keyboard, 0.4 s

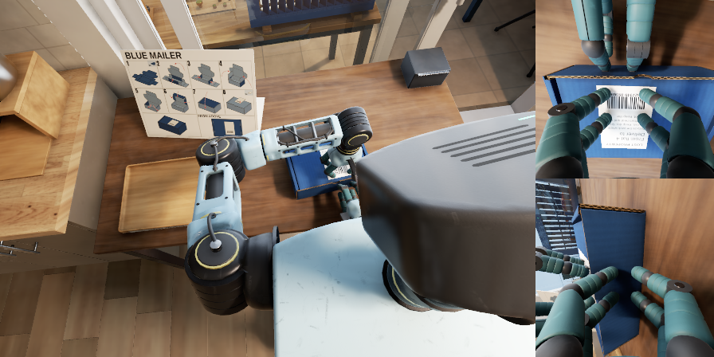R 158 813 305, -18 49 86, 10 87 -48, 15, tips 18 -16 131, 19 16 131, -19 16 131, -19 -15 131. L 137 766 361, 0 100 3, -98 0 -21, 33, tips 18 25 131, 19 -25 131, -19 -25 131, -19 25 131. Base. Camera 859, -9 91 40, 100 10 0

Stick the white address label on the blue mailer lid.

R> d3 s15 k1 z29 thumb -1 -18 0 index 0 15 0 middle 0 15 0 ring 0 -20 -1 L> a2 r19 w1 z19 thumb 0 10 0 index 0 -10 0 middle 0 -10 0 ring 0 10 -1
